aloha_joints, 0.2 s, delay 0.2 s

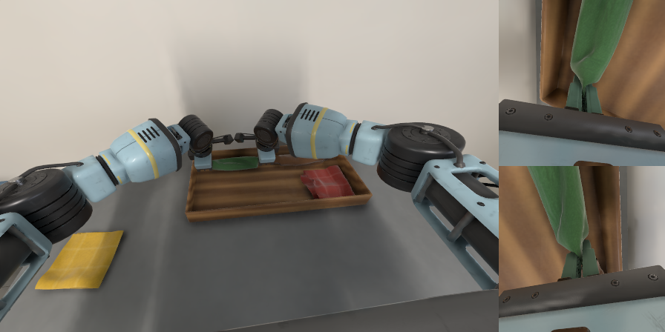R joints 105 17 -99 65 72 -64 -36, 671 -116 37, 37 1 -93, 93 0 37, 5. L joints 97 12 -84 62 60 -72 -37, 668 79 36, 37 -1 -93, -93 0 -37, 4. Torso joints 454. Base. Head -7 45. Camera 166 -10 512, 71 -9 -70, -12 -99 0
[1.697, 0.218, -1.473, 1.087, 1.051, -1.256, -0.654, 0.03, 1.837, 0.303, -1.732, 1.140, 1.262, -1.113, -0.625, 0.05, 0.454, 0.000, 0.000, 0.000, -0.120, 0.779]

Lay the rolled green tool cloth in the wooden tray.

[1.689, 0.201, -1.473, 1.051, 1.048, -1.239, -0.668, 0.04, 1.824, 0.292, -1.734, 1.119, 1.250, -1.097, -0.628, 0.04, 0.454, 0.000, 0.000, 0.000, -0.118, 0.779]
